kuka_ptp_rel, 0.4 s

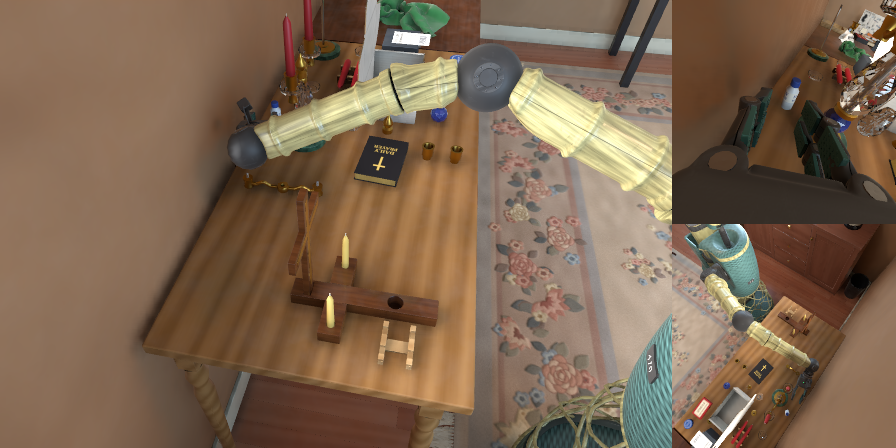R joints 112 10 29 54 76 79 113, 1065 -374 89, 31 -87 -39, -94 -34 1, 42. Torso joints 422. Camera 539 538 818, 24 -65 -73, -94 -34 -1

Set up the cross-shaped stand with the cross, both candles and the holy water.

PTP_REL {A1 -4.41, A2 -1.18, A3 -2.41, A4 -8.19, A5 -1.09, A6 2.88, A7 -0.15}
